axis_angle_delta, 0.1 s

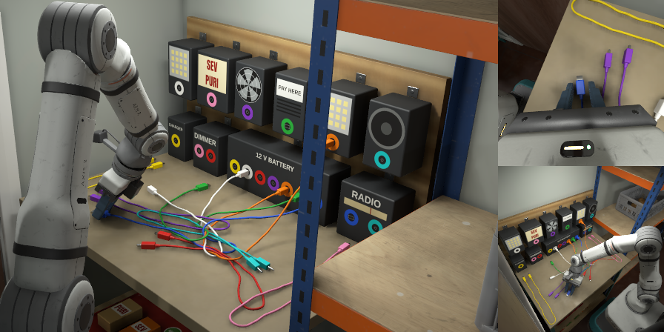R 372 346 15, -22 45 -87, 90 45 0, 29. Camera -288 -744 667, 65 64 -40, 71 -70 4

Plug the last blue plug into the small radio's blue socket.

position: -0.1 0.0 -0.1; rotation: -0.72 0.69 -0.07 0.2; gripper: 0.2
